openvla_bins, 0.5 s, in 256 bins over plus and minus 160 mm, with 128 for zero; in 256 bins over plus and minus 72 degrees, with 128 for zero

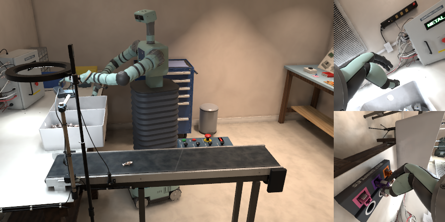R -619 -89 2231, -65 68 35, 12 54 -83, 5, tips 14 26 105, 14 50 105, 5 38 53. L -715 -169 1934, -60 63 49, 80 40 45, 37, tips 12 -14 105, 20 -63 105, 6 -64 106. Base. Camera 1754, 1 -92 -39

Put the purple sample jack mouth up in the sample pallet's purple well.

128 131 130 118 125 135 0 128 128 128 128 128 128 128 128 128 128 128 128 128 128 128 116 128 128 128 128 128 128 128 128 128 128 128 128
